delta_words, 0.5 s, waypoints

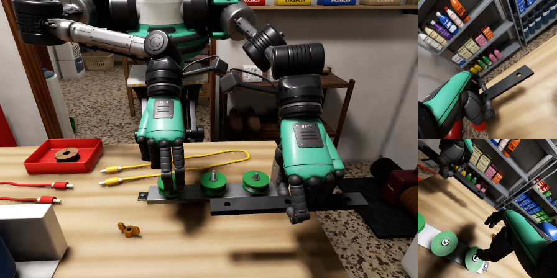R -61 285 391, 1 100 0, 5 0 -100, 62, tips 15 8 124, 24 85 125, 6 85 125, -10 41 63, -22 40 57. L 119 282 292, 0 100 0, -4 0 100, 11, tips 17 -28 107, 18 -64 108, 7 -45 63, -10 -43 56, -22 -42 51. Base. Camera 383, 0 49 87, 100 0 0

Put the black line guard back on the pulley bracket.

R left 83 down 23 near 57 open 1t500500500i500500500m500500500r500500502l501499502 L left 26 down 1 away 35 close 11t499495498i502509495m500500500r500501500l501500501 B500500500
